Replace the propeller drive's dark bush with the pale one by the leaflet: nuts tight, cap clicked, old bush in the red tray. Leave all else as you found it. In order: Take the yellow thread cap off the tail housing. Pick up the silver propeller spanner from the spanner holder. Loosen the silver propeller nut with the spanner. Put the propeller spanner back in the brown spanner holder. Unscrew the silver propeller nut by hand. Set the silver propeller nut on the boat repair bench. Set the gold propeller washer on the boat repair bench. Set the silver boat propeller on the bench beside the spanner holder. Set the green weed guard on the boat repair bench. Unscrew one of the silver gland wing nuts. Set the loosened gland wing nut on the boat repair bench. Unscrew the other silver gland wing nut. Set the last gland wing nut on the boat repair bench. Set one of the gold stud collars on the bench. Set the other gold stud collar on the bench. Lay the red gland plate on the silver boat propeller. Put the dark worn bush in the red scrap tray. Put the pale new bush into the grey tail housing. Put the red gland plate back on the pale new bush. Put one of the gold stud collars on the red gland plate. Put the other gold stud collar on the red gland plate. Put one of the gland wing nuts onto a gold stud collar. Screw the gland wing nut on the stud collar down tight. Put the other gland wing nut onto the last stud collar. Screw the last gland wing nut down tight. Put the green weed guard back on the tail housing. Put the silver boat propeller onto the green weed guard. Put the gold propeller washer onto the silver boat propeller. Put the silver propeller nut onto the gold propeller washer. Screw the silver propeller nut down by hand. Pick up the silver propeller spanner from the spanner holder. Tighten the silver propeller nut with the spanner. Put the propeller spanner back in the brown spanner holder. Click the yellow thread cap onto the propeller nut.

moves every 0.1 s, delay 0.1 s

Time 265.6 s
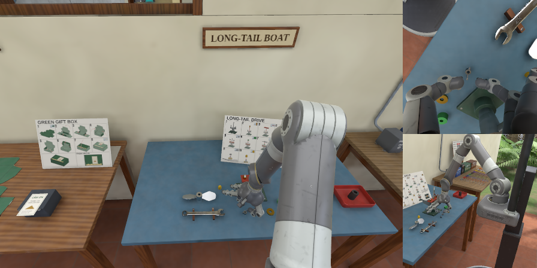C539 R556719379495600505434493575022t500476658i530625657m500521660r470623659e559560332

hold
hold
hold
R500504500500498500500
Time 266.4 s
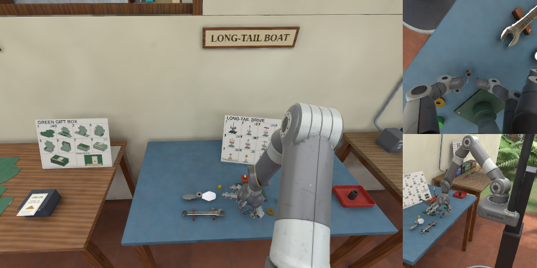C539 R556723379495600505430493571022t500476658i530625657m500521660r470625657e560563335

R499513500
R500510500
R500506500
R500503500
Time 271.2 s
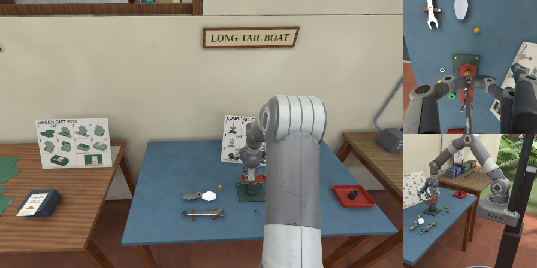C539 R556689409499600507495493600007t500482658i530598675m500512660r470598675e547555330

R500503501498500501500
R500504500
R500505500499500500500
R500506500
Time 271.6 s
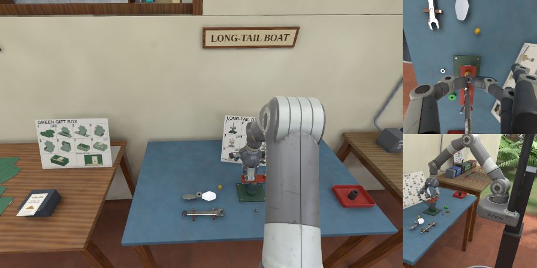C539 R556690409498600505495495600007t500482658i530598675m500512660r470598675e547557331

R500506500
R500504500
R500502500
R500501500
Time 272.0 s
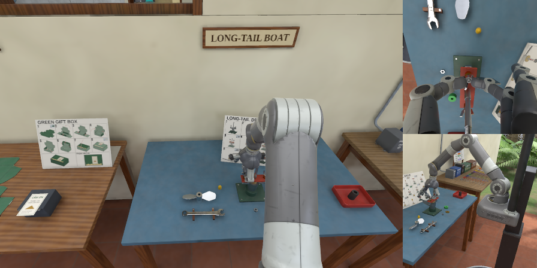C539 R556693409498600504495496600007t500482658i530598675m500512660r470598675e547558333

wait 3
Rt500502499m500497498
R500500500t500499500m500499500
Rt500498500m500502500
R500499500t500497500m500503500
R500497500t500496500i500502499m500506500r500502499
R500495500t500488501i500514492m500514500r500514492
R500493500t500483502i500515491m500521501r500520487
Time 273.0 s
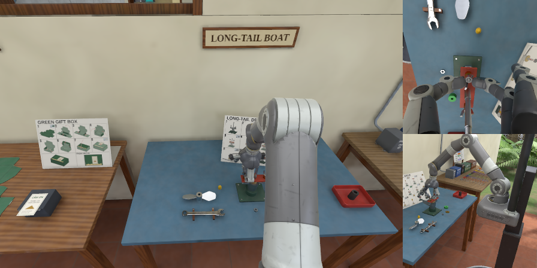C539 R556692409498600504495495600011t500480658i530598675m500514660r470598675e547558332

R499492501t500481509i500513491m500526513r500518488
R493494505497500499500t500480517i500507495m500517515r500511491
R488497511495500498500t500486515i500513489r500509493
R492500513m500506507r500508493
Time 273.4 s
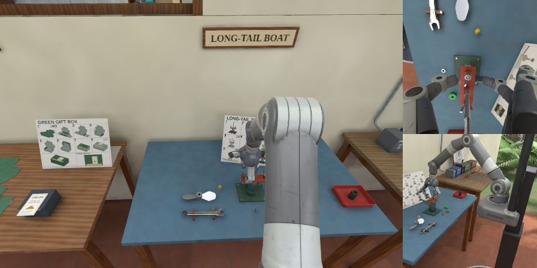C539 R555689410498600503495497600057t500460666i530611668m500541671r470617664e546558332

R500501511i500510492r500508493
R503500506i500508493r500505496
Ri500505496r500504496
Rr500502498
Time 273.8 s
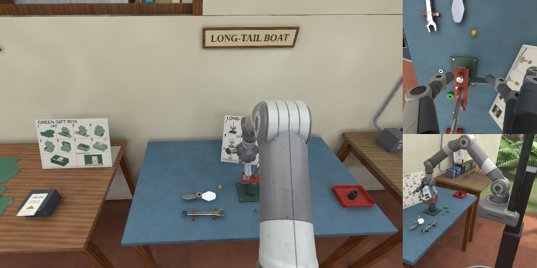C539 R554689415500600500495500600072t500451676i530623659m500547678r470623659e544561336

Rt500500499
R500500501
R495500507
R490499513
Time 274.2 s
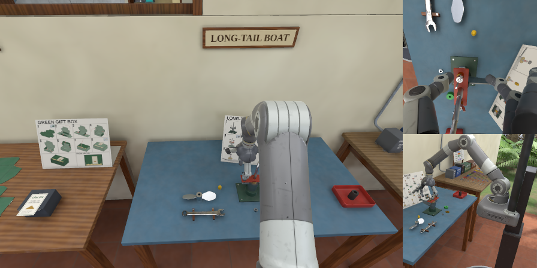C539 R554689415500600500495500600072t500452676i530625657m500547678r470625657e544561336

R491499517
R497500518
R505500518
R512500516
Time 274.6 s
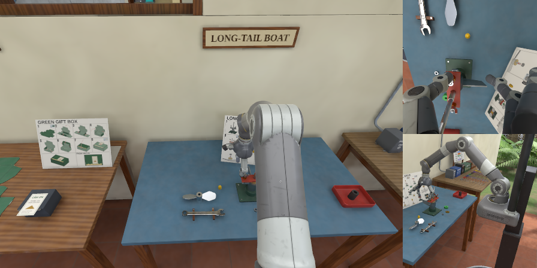C539 R551689421500600500495500600074t500449676i530625657m500547678r470625657e543566339

R517500510t500503501
R521500503
R521500495t500503501
R517501488t500501500
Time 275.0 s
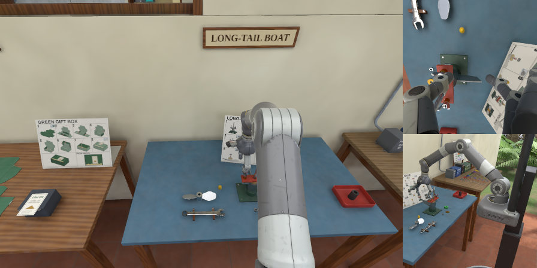C539 R556689426500600500495500600072t500452676i530625657m500547678r470625657e546569341

R511501482
R504501479t500498500
R495500481t500496500
R488500484
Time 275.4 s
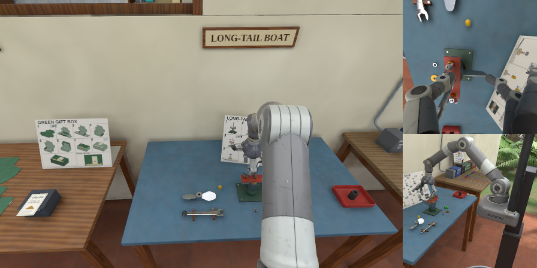C539 R561689420500600501495499600069t500455676i530625657m500547678r470625657e548565338

R483500490t500495500
R480500497t500495500
R481500505
R484500512
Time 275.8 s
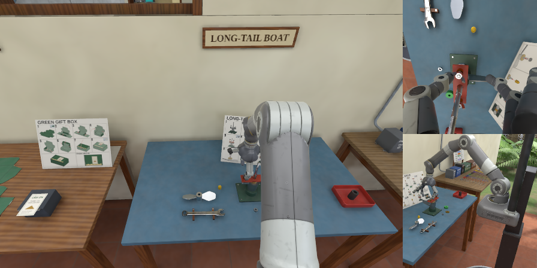C539 R556689415500600501494499600072t500452676i530625657m500547678r470625657e545562336

R490500517
R497500519t500502500
R505500518t500503500
R512500515t500504500
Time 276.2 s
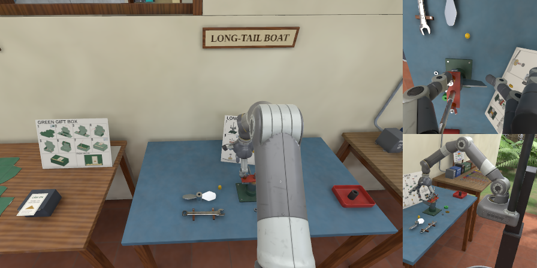C539 R551689421500600500495500600077t500447676i530625657m500547678r470625657e543566339

R517500509t500505500
R522501503t500506500
R522501495
R519500488t500503500
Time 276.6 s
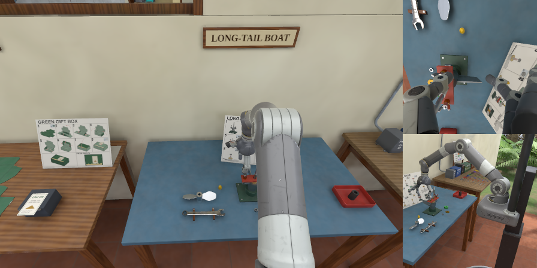C539 R555689426499600500495500600074t500450676i530625657m500547678r470625657e546570342

R511500483
R504501480t500498500
R495501480t500496500
R489500483t500495500
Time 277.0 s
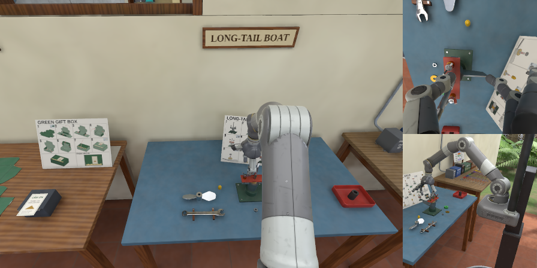C539 R561690420500600501495499600068t500456676i530625657m500547678r470625657e548565338

R483500490t500495500
R480500497t500495500
R481500505t500496500
R484500511t500497500
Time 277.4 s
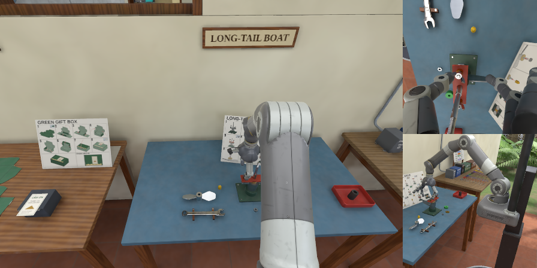C539 R555690415500600500494499600072t500452676i530625657m500547678r470625657e545562336

R490500516
R497500519t500501500
R505500519t500503500
R511500516t500504500
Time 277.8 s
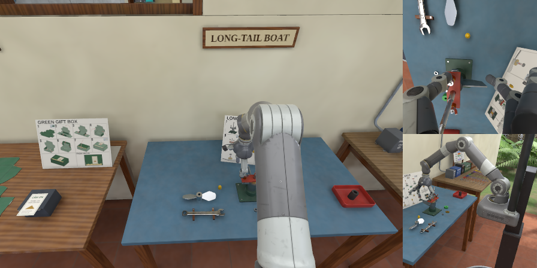C539 R551690420500600500495500600077t500447676i530625657m500547678r470625657e543566339

R517500509t500505500
R522501503t500506500
R523501495
R518501488t500503500
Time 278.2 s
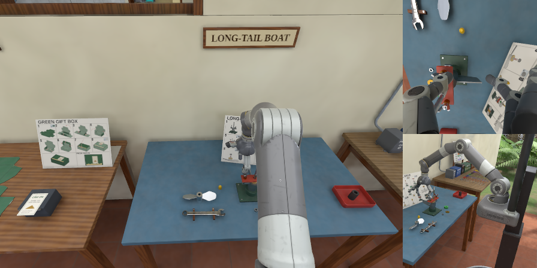C539 R555690426499600500495500600074t500450676i530625657m500547678r470625657e546570342

R511500482
R504500479t500498501
R496501480
R489501484t500495501
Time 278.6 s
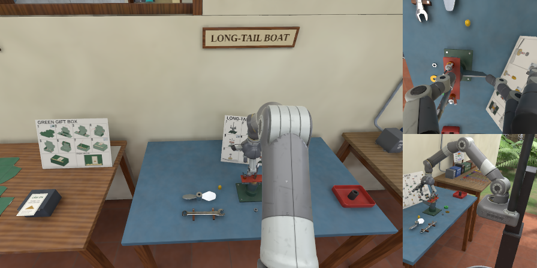C539 R561690420500600501495499600068t500456676i530625657m500547678r470625657e548565338

R483500490t500495500
R480500497t500495500
R481500504
R484500511t500498500
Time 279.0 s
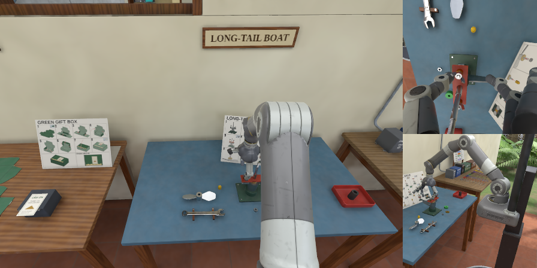C539 R556690415500600501494499600072t500452676i530625657m500547678r470625657e545562336

R490500516
R497500519
R505500519t500503500
R512500516t500504499
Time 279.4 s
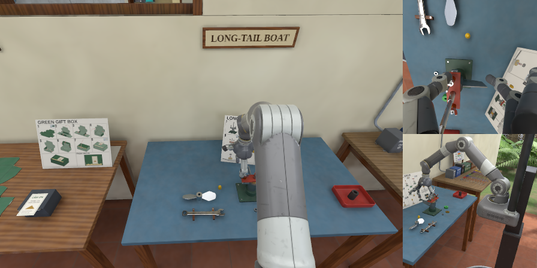C539 R551690421500600500495500600077t500447676i530625657m500547678r470625657e543566339

R517500510t500505499
R521501503t500506499
R522500495
R519501487
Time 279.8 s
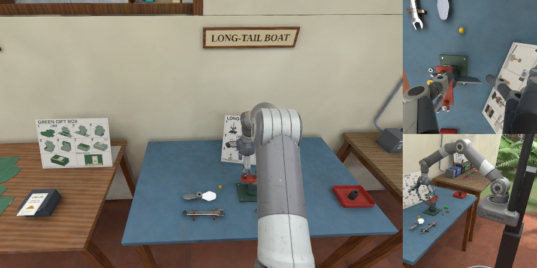C539 R555690426499600500495500600074t500450676i530625657m500547678r470625657e546570342

R511501482
R504500480t500498501
R495500481t500497501
R489500483t500496501
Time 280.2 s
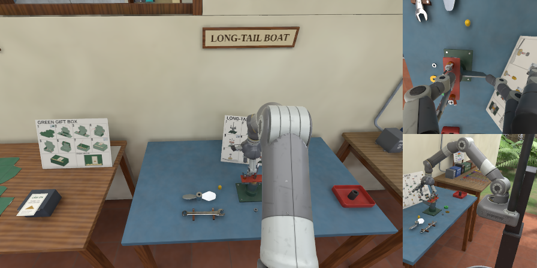C539 R561690420500600500495500600068t500456675i530625657m500547678r470625657e548566339

R483501490t500495501
R480501497t500495501
R481500504
R484499510t500498500
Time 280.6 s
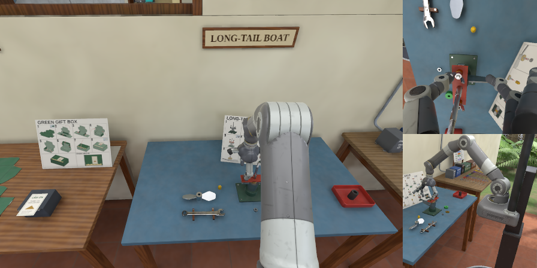C539 R556691416500600501494499600071t500452676i530625657m500547678r470625657e545562337

R490500513
R496500513
R501500512t500503499
R504500512t500504499
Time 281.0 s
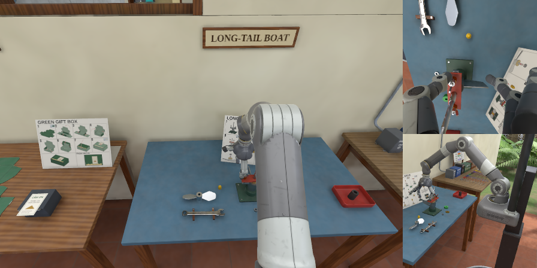C539 R551691419500600500495500600076t500447676i530625657m500547678r470625657e543565339

R506500510t500505499
R508499509t500507500
R509499507t500508500
R511500505t500510500
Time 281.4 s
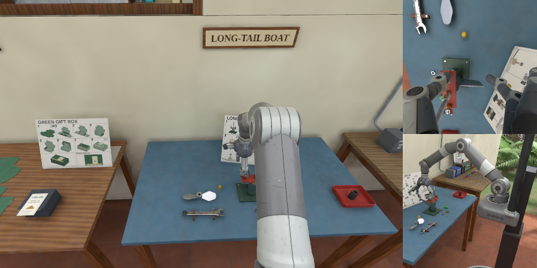C539 R552690424499600500495500600078t500446676i530625657m500547678r470625657e544568341

R513500503t500510500
R515500501t500511499
R517501501t500511499
R518501502t500511499
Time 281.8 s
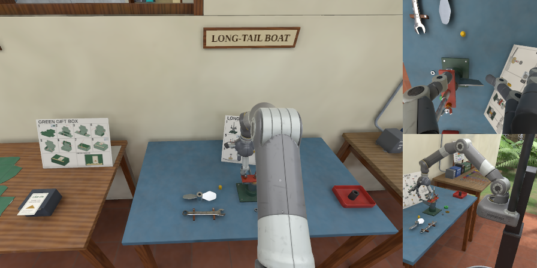C539 R553690424498600499497501600076t500448676i530625657m500547678r470625657e545569342

R518501502501497498500
Rt500511499
hold
Rt500511499
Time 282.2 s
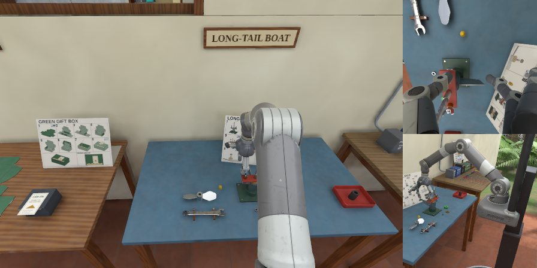C539 R554690424498600499499501600074t500449676i530625657m500547678r470625657e546569342

Rt500511499
Rt500512499
R516500503
R510501503
R502501503
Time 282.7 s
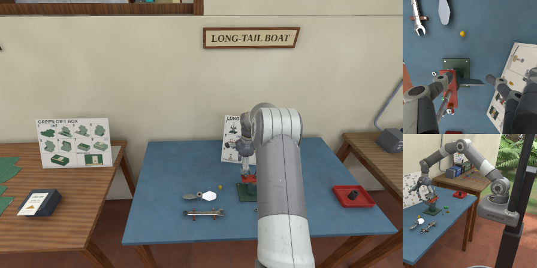C539 R554690424498600499500501600074t500450676i530625657m500547678r470625657e546569342

R498499502t500512499
R495495502
R495487501
R497482500t500501500
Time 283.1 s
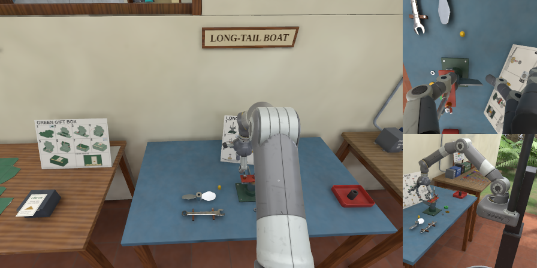C539 R551690425500600500497500600065t500459675i530625657m500547678r470625657e543568341

R499487499500498500500t500493501
Rt500491501
Rt500491501
R501501500
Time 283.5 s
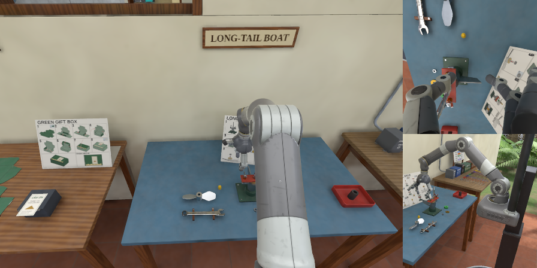C539 R550684425500600500494500600068t500455676i530625657m500547678r470625657e543566339

R502500500t500497500
hold
R500496500t500506491m500492488
R500488500t500511486m500488483
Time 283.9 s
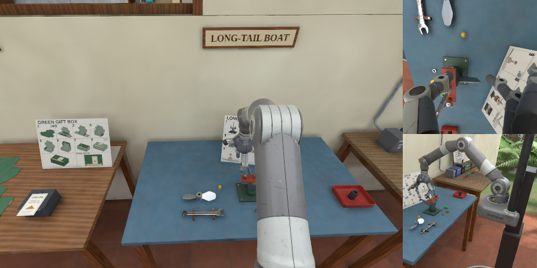C539 R551684425500600500494500600072t500452676i530625657m500547678r470625657e543566339

R503478498t500511483m500489484
R506469496t500509491m500501501
R511467494t500500501i500497502m500499503r500496503
R516471491500501500500t500497502i500500499m500497497r500499500
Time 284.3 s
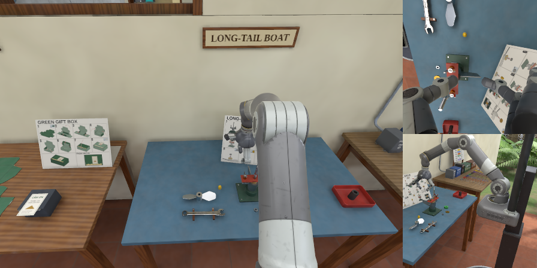C539 R552676424500600501494499600048t500463661i530625657m500535663r470625657e543562336

R522478487t500497499i500501499m500497493r500501499
R527484485500500500500t500501496m500498495
R533492482501500500500t500502497m500503500
R539499478t500503497i500497502m500497499r500498502
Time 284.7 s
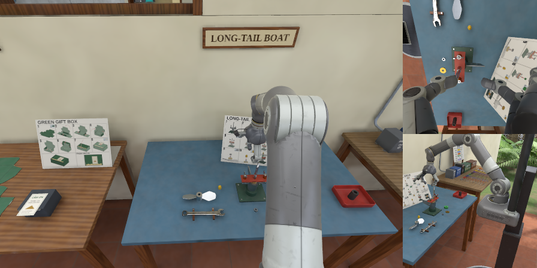C539 R563665418500600502495498600047t500463660i530625656m500533660r470625656e547555329

R543505475t500501499i500500501m500499500r500500501
R545509475501500500500t500499501m500499499r500499501
R543512476t500502499i500497503m500496498r500495504
R539513477501500500500t500499501i500501500m500498500r500499500
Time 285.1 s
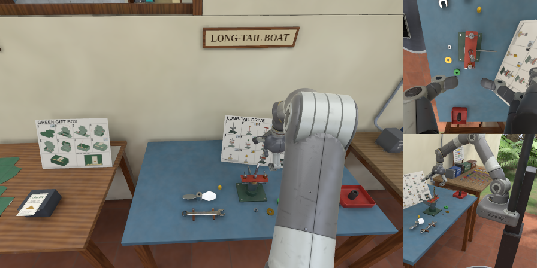C539 R582668407500600503495497600045t500464658i530624657m500532660r470624658e554551324

R535516480t500501500i500497502m500496499r500501499
R531520482t500501500i500502498m500502501r500503497
R527526484501500500500
R524530487r500503497
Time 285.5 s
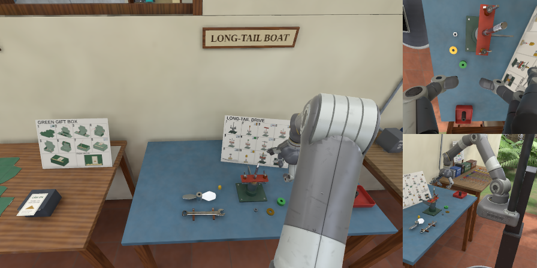C539 R597676399499600504495496600042t500465658i530623658m500530660r470618663e562551322

R520534488r500508493
R515539491501501500500e511515512
R510543494e510518515
R505547497501500499500e512522516
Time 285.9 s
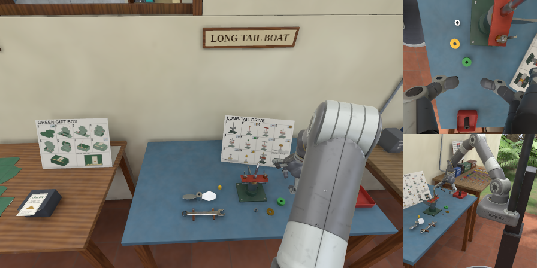C539 R605692394499600505496495600043t500466658i530624657m500532660r470621660e569557325

R502548499r500504496e512524516
R501546499e511525515
R500537499502500500500e509520512
R499523500r500503497e505513507
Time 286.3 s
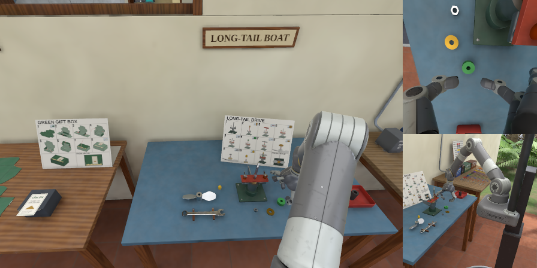C539 R606713394499600505495494600043t500466658i530624657m500532660r470622660e574568333

R499511500e503506503
R499505500e501503501
hold
Rr500503497
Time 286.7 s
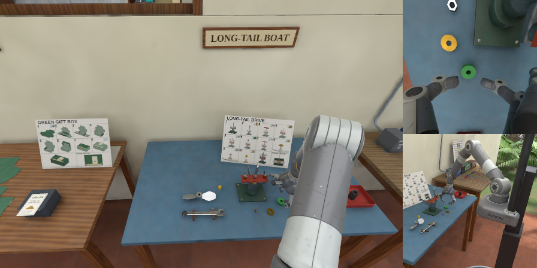C539 R606717394499600507495493600043t500466658i530624657m500532660r470621660e576571335

hold
hold
R500507501r500503497
R500515501
R500519500
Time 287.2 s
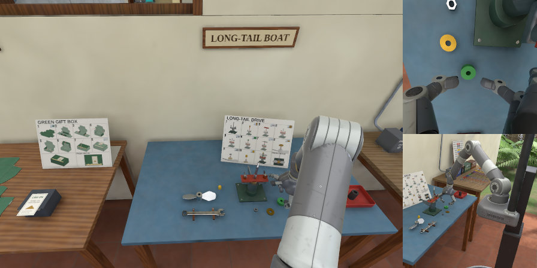C539 R606719394499600507495493600043t500466658i530624657m500532660r470620661e576572336

R500518500r500503497
R500513500
R500509500r500503497
R500505500r500503497
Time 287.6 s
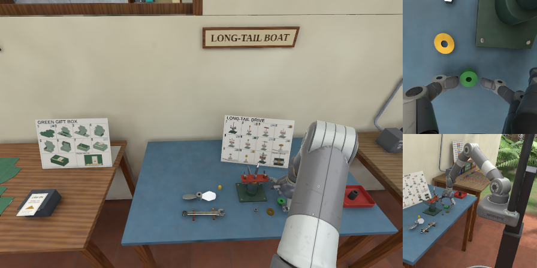C539 R606726394499600507495493600043t500466658i530624657m500532660r470618663e577578338

Rr500503497
hold
Rr500505496
Rr500506495
hold
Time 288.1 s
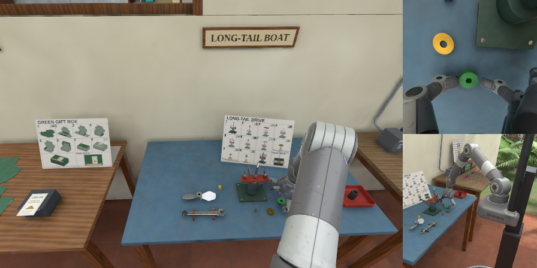C539 R606727394499600507495493600043t500466658i530624657m500532660r470616665e578578338

Rr500505496
Rr500505496
Rt500505500m500496500r500506495
Rt500506500m500495500
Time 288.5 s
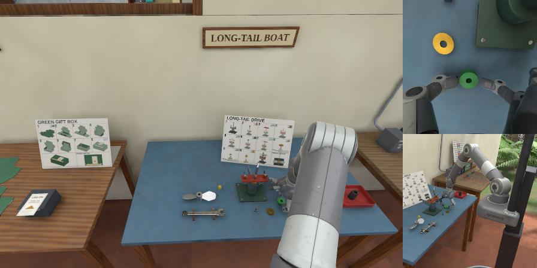C539 R606727394499600507495493600043t500466658i530624657m500532660r470620661e578578338

Rt500506500m500495500
Rt500504500m500495500
Rt500503500m500495500
Rt500499499m500498499
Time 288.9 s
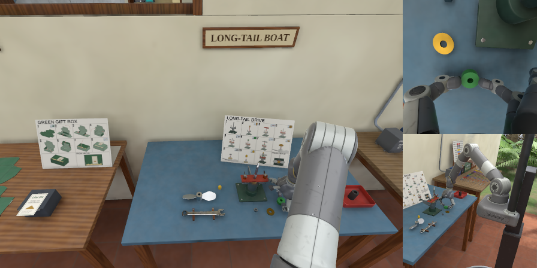C539 R606727394499600507495493600033t500471658i530624657m500527660r470625657e578578338

Rt500501498i500496504m500496498r500498502
Ri500494505r500495504
Rt500503499i500493506m500495498r500493506
R500498500i500492506r500494505
R500494500i500492506m500494498r500492506
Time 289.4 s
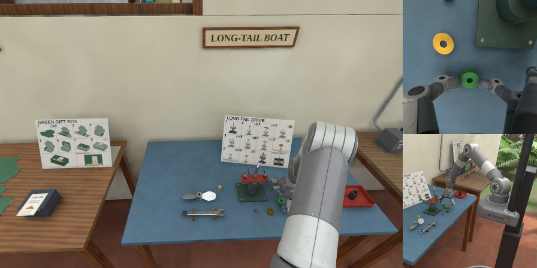C539 R606727394499600507495493600032t500471657i530619661m500526660r470620661e578578338

R500486500t500504499i500492506m500493498r500492506
R500477500t500505498i500492505m500492497r500492506
R500465500i500492505r500492505
R499455500t500506498i500492505m500492497r500493504
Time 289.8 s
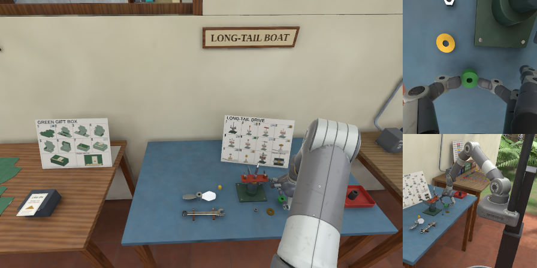C539 R606721394499600507495493600032t500471658i530610668m500526660r470612667e576574336

R495451502i500492505r500495503
R492452503i500492504r500494503
R488454506r500493503
R485456507
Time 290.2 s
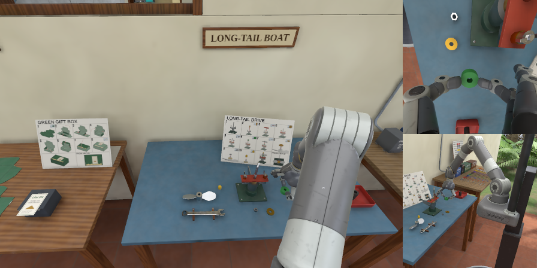C539 R604701395500600508495492600032t500471658i530601674m500526660r470604672e571561329

R481458508t500505498i500496502m500491496r500495503
R477460510r500496502
R471462513
R467464514
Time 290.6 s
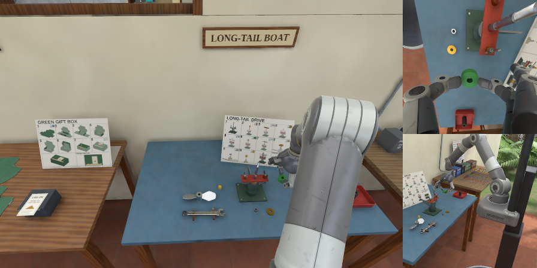C539 R598684398500600508495492600032t500471658i530596676m500526660r470598675e563552323

R465466516
R464469516
R465474515
R468479514
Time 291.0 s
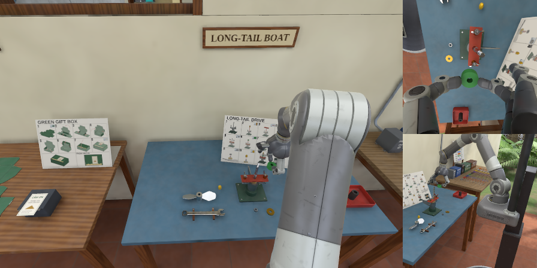C539 R581667405500600507495493600032t500471658i530595677m500526660r470595676e554547319

R476491510
R484502507
R492509504
R498509501
